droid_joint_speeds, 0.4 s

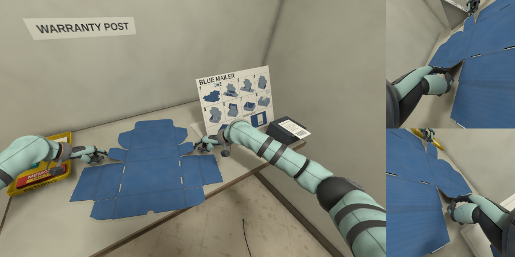R joints 53 46 -38 85 86 -64 13, 602 -161 12, 0 11 -99, 76 65 7, 0, tips 28 65 79, 24 92 102, 4 33 54. L joints 53 57 -40 76 107 -61 -10, 610 269 12, 0 -11 -99, -73 68 -7, 0, tips 27 -66 79, 24 -92 102, 4 -34 54. Torso joints 207. Base. Head -10 30. Camera 173 -16 519, 75 -15 -64, -18 -98 3

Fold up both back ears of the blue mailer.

[0.13, -0.02, -0.04, 0.07, -0.01, -0.11, 0.22, 1.00, 0.000, 0.000, 0.000, 0.000, 0.000, 0.000, 0.000, 0.000, 0.000, 0.09, 0.04, -0.04, 0.16, -0.06, -0.04, 0.25, 1.00, 0.000, 0.000, 0.000, 0.000, 0.000, 0.000, 0.000, 0.000, 0.000, 0.000, 0.000, 0.000, 0.000, 0.00, 0.00]
